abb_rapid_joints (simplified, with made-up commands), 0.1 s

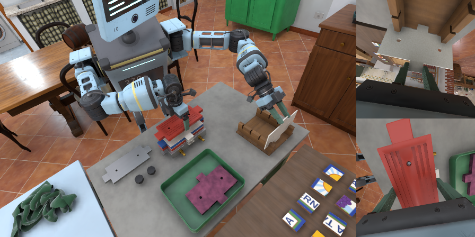R joints 121 2 -87 82 92 -94 -24, 484 63 138, 1 0 -100, 97 25 1, 100. L joints 114 58 -86 86 49 -56 55, 709 440 160, 75 19 -64, -25 97 0, 35. Torso joints 392. Base. Camera 1068 -92 810, -66 17 -73, 39 91 -14
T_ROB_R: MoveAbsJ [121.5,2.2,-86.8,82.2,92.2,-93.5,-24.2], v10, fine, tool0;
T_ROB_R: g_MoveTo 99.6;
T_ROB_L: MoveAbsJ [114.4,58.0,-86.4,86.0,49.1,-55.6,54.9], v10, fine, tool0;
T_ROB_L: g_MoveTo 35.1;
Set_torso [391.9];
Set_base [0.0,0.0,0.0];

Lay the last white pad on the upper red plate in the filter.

T_ROB_R: MoveAbsJ [120.2,2.3,-87.5,82.5,91.1,-92.6,-24.0], v80, fine, tool0;
T_ROB_R: g_MoveTo 89.6;
T_ROB_L: MoveAbsJ [115.6,58.0,-85.7,86.1,50.4,-57.1,53.6], v80, fine, tool0;
T_ROB_L: g_MoveTo 25.1;
Set_base [-0.1,0.0,0.0];
